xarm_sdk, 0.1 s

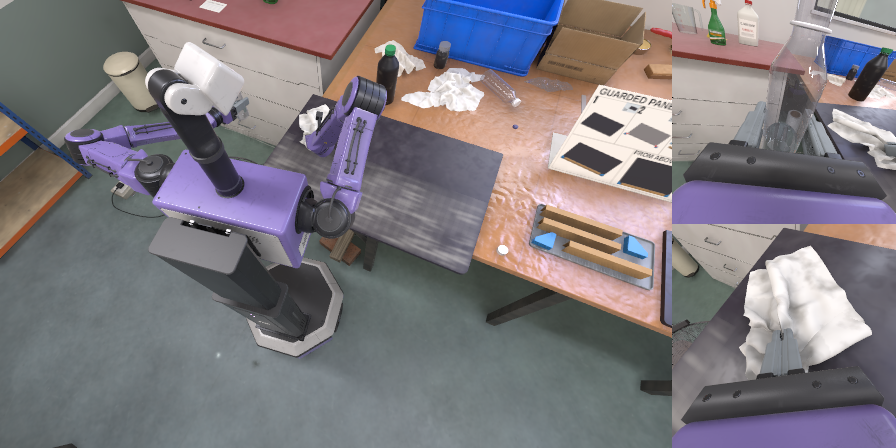R 541 -29 854, 67 34 -66, 46 -89 0, 3. L 567 284 963, 94 -31 -14, -32 -95 0, 50. Base. Camera -271 -372 1823, 42 15 -90, 27 -96 -4
right.set_servo_cartesian([540.8, -29.0, 854.5, -179.9, -48.5, 27.2])
right.set_gripper_position(29)
left.set_servo_cartesian([566.6, 283.6, 962.9, -179.0, -81.9, -19.4])
left.set_gripper_position(451)
base.move(0.0, 0.0, 0.0)

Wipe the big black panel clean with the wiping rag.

right.set_servo_cartesian([541.1, -30.3, 851.4, -180.0, -48.1, 27.4])
right.set_gripper_position(0)
left.set_servo_cartesian([576.0, 271.2, 960.7, -146.7, -80.6, -51.9])
left.set_gripper_position(398)
